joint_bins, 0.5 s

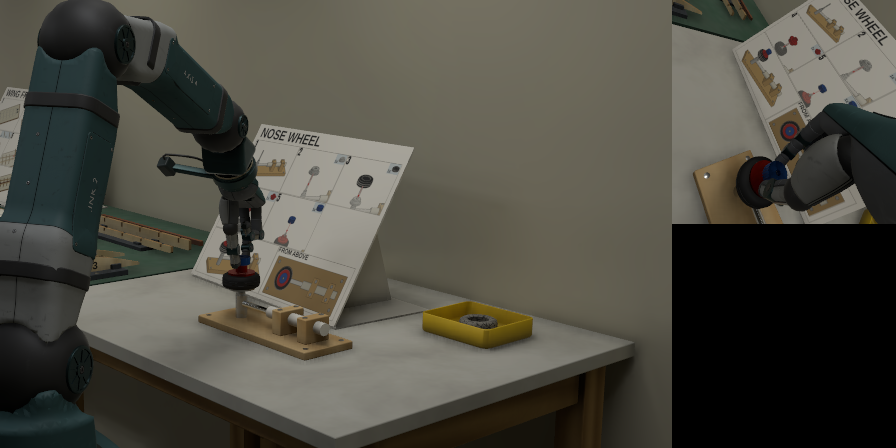R joints -34 14 101 28 0, 522 331 956, 0 0 -100, 83 56 0, 11, tips 17 27 125, 15 63 126, 7 44 72. Torso joints 477. Base. Camera -364 -1057 1314, 60 78 -18, 80 -61 2

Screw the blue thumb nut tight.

128 128 128 128 128 30 114 129 128 140 126 128 128 128 128 128 128 128 128
